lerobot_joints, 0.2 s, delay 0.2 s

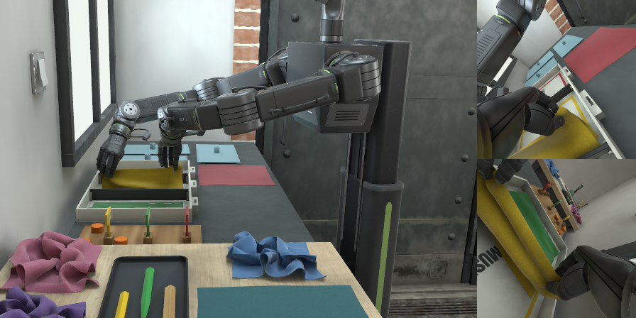R joints 63 33 -69 60 103 -49 -78, 655 -160 71, 32 5 -95, 16 98 11, 0, tips 14 29 104, 17 40 105, 4 39 106, -10 39 102, -23 40 92. L joints 77 10 -95 81 95 -45 -27, 468 -134 91, 0 -2 -100, 4 100 -2, 0, tips 16 -40 102, 17 -52 104, 4 -41 107, -11 -42 103, -23 -43 92. Torso joints 732. Base. Camera 681 1340 501, -26 -93 -25, -97 26 3
{"right_j1.pos": 63.1, "right_j2.pos": 33.3, "right_j3.pos": -69.0, "right_j4.pos": 59.7, "right_j5.pos": 103.4, "right_j6.pos": -49.4, "right_j7.pos": -77.7, "right_grip.pos": 0, "right_thumb_x.pos": 14.0, "right_thumb_y.pos": 29.1, "right_thumb_z.pos": 104.4, "right_index_x.pos": 16.6, "right_index_y.pos": 40.0, "right_index_z.pos": 104.7, "right_middle_x.pos": 4.4, "right_middle_y.pos": 39.2, "right_middle_z.pos": 105.9, "right_ring_x.pos": -10.1, "right_ring_y.pos": 38.7, "right_ring_z.pos": 102.1, "right_little_x.pos": -22.9, "right_little_y.pos": 40.1, "right_little_z.pos": 92.1, "left_j1.pos": 76.8, "left_j2.pos": 9.5, "left_j3.pos": -95.0, "left_j4.pos": 80.8, "left_j5.pos": 94.6, "left_j6.pos": -45.5, "left_j7.pos": -27.4, "left_grip.pos": 0, "left_thumb_x.pos": 15.5, "left_thumb_y.pos": -39.7, "left_thumb_z.pos": 102.3, "left_index_x.pos": 17.2, "left_index_y.pos": -52.3, "left_index_z.pos": 104.4, "left_middle_x.pos": 4.2, "left_middle_y.pos": -40.9, "left_middle_z.pos": 106.8, "left_ring_x.pos": -10.7, "left_ring_y.pos": -41.9, "left_ring_z.pos": 102.8, "left_little_x.pos": -23.1, "left_little_y.pos": -43.1, "left_little_z.pos": 91.8, "t1.pos": 732.4, "forward.pos": 0.0, "left.pos": 0.0, "turn_left.pos": 0.0}

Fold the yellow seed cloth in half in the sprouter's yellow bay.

{"right_j1.pos": 60.0, "right_j2.pos": 33.7, "right_j3.pos": -65.0, "right_j4.pos": 56.4, "right_j5.pos": 108.2, "right_j6.pos": -50.8, "right_j7.pos": -86.0, "right_grip.pos": 0, "right_thumb_x.pos": 14.3, "right_thumb_y.pos": 43.2, "right_thumb_z.pos": 100.1, "right_index_x.pos": 16.3, "right_index_y.pos": 30.0, "right_index_z.pos": 100.7, "right_middle_x.pos": 3.6, "right_middle_y.pos": 33.9, "right_middle_z.pos": 103.6, "right_ring_x.pos": -10.1, "right_ring_y.pos": 38.6, "right_ring_z.pos": 102.2, "right_little_x.pos": -22.8, "right_little_y.pos": 40.1, "right_little_z.pos": 92.1, "left_j1.pos": 74.8, "left_j2.pos": 5.7, "left_j3.pos": -95.8, "left_j4.pos": 76.9, "left_j5.pos": 93.1, "left_j6.pos": -44.2, "left_j7.pos": -27.2, "left_grip.pos": 0, "left_thumb_x.pos": 13.8, "left_thumb_y.pos": -46.8, "left_thumb_z.pos": 99.3, "left_index_x.pos": 17.8, "left_index_y.pos": -49.0, "left_index_z.pos": 103.3, "left_middle_x.pos": 3.9, "left_middle_y.pos": -34.1, "left_middle_z.pos": 103.2, "left_ring_x.pos": -10.4, "left_ring_y.pos": -41.4, "left_ring_z.pos": 102.2, "left_little_x.pos": -22.6, "left_little_y.pos": -43.7, "left_little_z.pos": 91.7, "t1.pos": 732.4, "forward.pos": 0.0, "left.pos": 0.1, "turn_left.pos": 0.0}
